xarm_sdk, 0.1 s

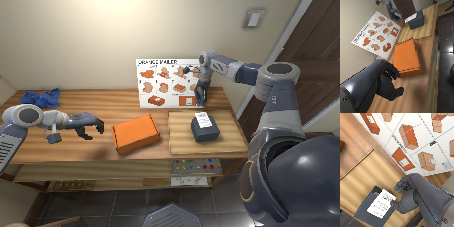R 531 -373 926, -68 12 -72, 71 -13 -69, 30, tips 15 24 124, 21 69 126, 4 70 125, -12 70 122, -27 72 109. L 517 163 946, 0 0 -100, -42 91 0, 31, tips 15 -24 124, 21 -70 125, 4 -69 125, -12 -70 122, -27 -72 109. Base. Head -21 49. Camera 107 -29 1443, 61 -24 -75, -36 -93 0
right.set_servo_cartesian([531.5, -373.4, 926.5, -136.3, -0.2, 79.9])
right.set_gripper_position(270)
right.move_thumb(14.9, 24.0, 124.3)
right.move_index(20.7, 69.2, 125.6)
right.move_middle(4.0, 69.8, 125.3)
right.move_ring(-12.3, 70.2, 122.0)
right.move_little(-27.4, 72.0, 109.2)
left.set_servo_cartesian([516.5, 163.2, 946.1, 180.0, -0.2, -155.4])
left.set_gripper_position(271)
left.move_thumb(14.8, -24.0, 124.0)
left.move_index(20.9, -69.7, 125.3)
left.move_middle(3.9, -69.5, 125.4)
left.move_ring(-12.4, -70.0, 122.0)
left.move_little(-27.4, -72.2, 109.2)
base.move(0.0, 0.0, 0.0)
head.move(-21.2, 48.8)

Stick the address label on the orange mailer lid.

right.set_servo_cartesian([526.7, -372.4, 901.8, -136.3, -0.2, 79.9])
right.move_thumb(14.8, 24.7, 124.5)
right.move_index(20.8, 69.2, 125.6)
right.move_middle(3.3, 69.8, 125.2)
right.move_ring(-12.3, 70.1, 122.0)
right.move_little(-27.5, 71.8, 109.2)
left.set_servo_cartesian([516.7, 163.1, 946.0, 179.9, -0.2, -155.4])
left.set_gripper_position(276)
left.move_thumb(15.0, -23.9, 124.1)
left.move_middle(3.9, -69.6, 125.4)
left.move_little(-27.4, -72.0, 109.2)
base.move(0.0, 0.1, 0.0)
